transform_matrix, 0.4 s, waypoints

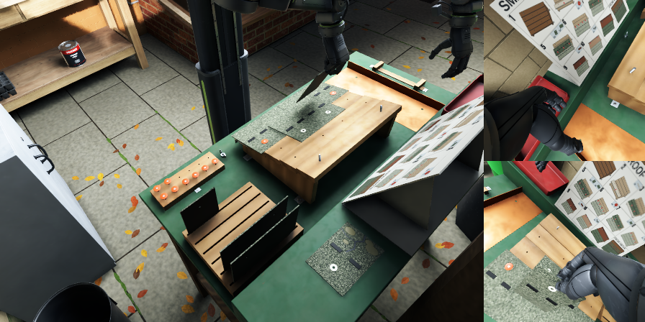R 414 16 1064, -40 -1 -92, 92 -1 -40, 0, tips 13 33 104, 19 42 105, 6 43 104, -8 35 48, -18 34 43. L 616 281 1036, -34 0 -94, -88 34 32, 60, tips 12 -3 105, 18 -75 105, 3 -76 105, -10 -76 102, -23 -76 91. Base. Camera 892 -677 1625, -53 38 -76, 65 75 -8
right matrix: 0.003 0.918 -0.397 0.414 1.000 -0.006 -0.006 0.016 -0.008 -0.397 -0.918 1.064; gripper: 0.000; thumb: 0.013 0.033 0.104; index: 0.019 0.042 0.105; middle: 0.006 0.043 0.104; ring: -0.008 0.035 0.048; little: -0.018 0.034 0.043
left matrix: -0.323 -0.883 -0.341 0.616 -0.939 0.343 0.003 0.281 0.114 0.321 -0.940 1.036; gripper: 0.060; thumb: 0.012 -0.003 0.105; index: 0.018 -0.075 0.105; middle: 0.003 -0.076 0.105; ring: -0.010 -0.076 0.102; little: -0.023 -0.076 0.091
base: 0.000 0.000 0.000

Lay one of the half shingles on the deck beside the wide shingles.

right matrix: 0.003 0.860 -0.511 0.406 1.000 -0.001 0.004 0.111 0.003 -0.511 -0.860 1.031; thumb: 0.018 0.066 0.085; index: 0.014 0.024 0.096; middle: 0.003 0.028 0.095; ring: -0.008 0.035 0.047
left matrix: -0.323 -0.883 -0.341 0.616 -0.940 0.342 0.004 0.281 0.113 0.322 -0.940 1.036; thumb: 0.013 -0.004 0.105; little: -0.023 -0.078 0.091
